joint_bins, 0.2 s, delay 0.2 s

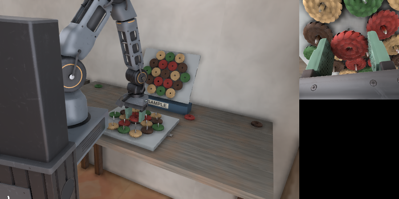R joints 37 27 137 0 15 -22, 299 -183 78, 0 -1 -100, 25 97 0, 54. Torso joints 556. Base. Camera -575 -404 524, 91 17 -37, 20 -98 6

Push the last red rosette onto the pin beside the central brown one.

128 133 127 128 125 128 121 128 128 128 128
